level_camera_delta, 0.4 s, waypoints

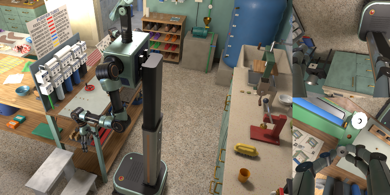R -310 1063 2017, 0 100 0, 25 0 -97, 16, tips 0 -17 145, 12 17 146, -12 16 146. L -384 1216 1033, 29 92 -28, 38 16 91, 126, tips 0 75 145, 12 -74 147, -12 -74 147. Base. Camera 1293, -1 62 78, 100 1 0

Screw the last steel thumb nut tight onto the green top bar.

R502504501500604500499t500500500i500500500m500501502 L500500501500500501500 B500500500
